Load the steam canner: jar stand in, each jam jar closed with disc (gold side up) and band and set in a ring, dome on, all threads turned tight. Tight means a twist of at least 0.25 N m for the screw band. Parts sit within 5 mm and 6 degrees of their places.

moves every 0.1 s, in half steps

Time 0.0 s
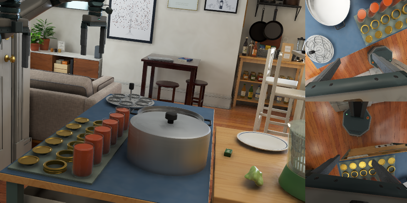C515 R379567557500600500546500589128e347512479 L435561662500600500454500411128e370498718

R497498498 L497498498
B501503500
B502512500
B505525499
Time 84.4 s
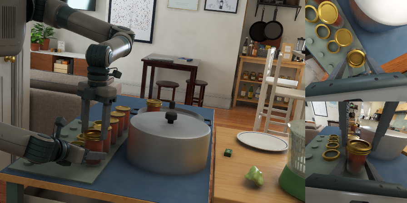C515 R463627532548534581586500449064e350577481 L461611528500600500584500446074e469536613

L499504502500588500500
L501504503500622500500
L501504503500638500500e500488496
L501504503500644500500
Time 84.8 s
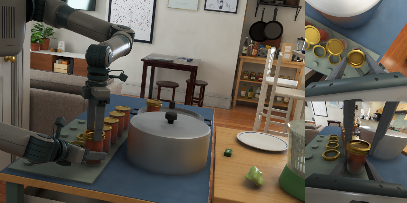C515 R463627532548534581586500449064e350577481 L461611528500600500544500410074e469535613

L501504503500646500500
L501504503500646500500e498492495
L501504503498646499500
L499504502498648499500e500488496
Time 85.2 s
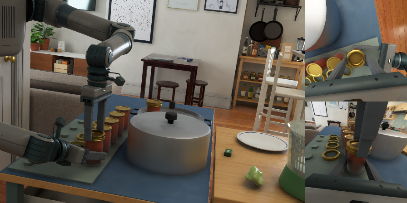C515 R463627532548534581586500449064e350577481 L461611528500600500467500406074e469533613

L499504502498648499500
L500504500500648500500
L500504500500646500500
L500504500498646499500e498494495
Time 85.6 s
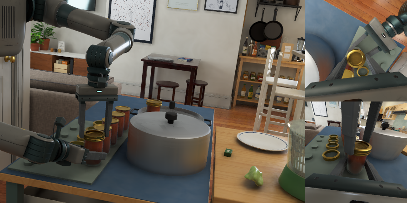C515 R463627532548534581586500449064e350577481 L461611528500600500409500458074e469531612

L499504502498646499500
L499504502498648499500
L499504502500648500500e498492495
L499504502500648500500
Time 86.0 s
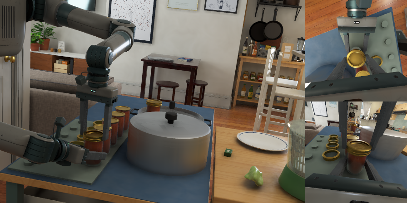C515 R463627532548534581586500449064e350577481 L461611528500600500411500546074e470529612

L499502502500646500500
L497502501500646500500e497498496
L497502501500646500500
L497502501500648500500e497496496
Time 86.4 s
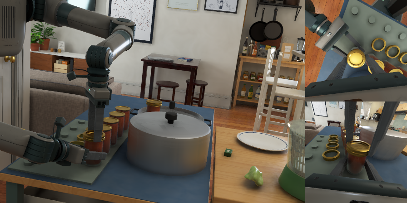C515 R463627532548534581586500449064e350577481 L461612528500600500461500592074e470528612

L497502501500648500500
L499502502500648500500e498494492
L499502502500646500500
L499502502500646500500
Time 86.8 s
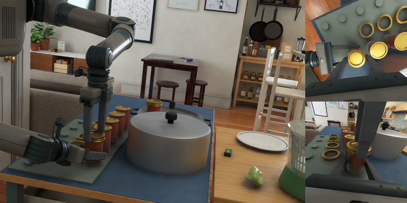C515 R463627532548534581586500449064e350577481 L461612528500600500539500592074e470527611

L498502503500646500500e497498496
L498502503500648500500
L498502503500640500500
L498502503500602500500
